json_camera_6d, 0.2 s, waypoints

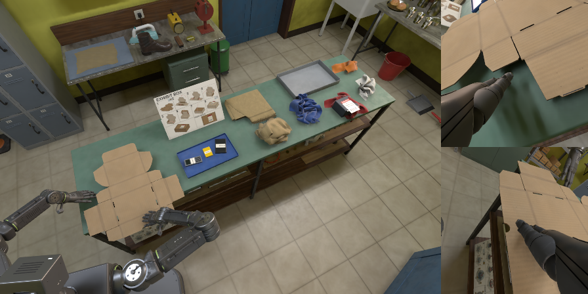R -355 434 1346, 12 55 83, -96 -16 25, 25, tips 47 87 62, 22 120 81, 3 130 84, -15 122 81, -34 103 72. L -808 333 1379, -17 64 75, -75 41 -52, 24, tips 47 -87 62, 23 -121 81, 3 -128 86, -15 -121 82, -33 -102 74. Base. Camera 2177, -1 -53 -85
{"right": {"position": [-0.355, 0.434, 1.346], "rotation": [-0.267, 0.819, -0.507, -0.956, -0.158, 0.249], "gripper": 0.025, "thumb": [0.047, 0.087, 0.062], "index": [0.022, 0.120, 0.081], "middle": [0.003, 0.130, 0.084], "ring": [-0.015, 0.122, 0.081], "little": [-0.034, 0.103, 0.072]}, "left": {"position": [-0.808, 0.333, 1.379], "rotation": [0.636, 0.651, -0.414, -0.753, 0.405, -0.519], "gripper": 0.024, "thumb": [0.047, -0.087, 0.062], "index": [0.023, -0.121, 0.081], "middle": [0.003, -0.128, 0.086], "ring": [-0.015, -0.121, 0.082], "little": [-0.033, -0.102, 0.074]}, "base": [0.000, 0.000, 0.000]}

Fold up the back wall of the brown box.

{"right": {"position": [-0.355, 0.438, 1.353], "rotation": [-0.267, 0.819, -0.508, -0.955, -0.155, 0.253], "gripper": 0.024, "thumb": [0.047, 0.087, 0.062], "index": [0.022, 0.120, 0.082], "middle": [0.003, 0.128, 0.086], "ring": [-0.015, 0.124, 0.081], "little": [-0.033, 0.103, 0.072]}, "left": {"position": [-0.795, 0.330, 1.394], "rotation": [0.594, 0.677, -0.435, -0.800, 0.442, -0.406], "gripper": 0.024, "thumb": [0.047, -0.087, 0.062], "index": [0.022, -0.120, 0.082], "middle": [0.003, -0.128, 0.086], "ring": [-0.015, -0.121, 0.082], "little": [-0.033, -0.103, 0.071]}, "base": [0.000, 0.000, 0.000]}
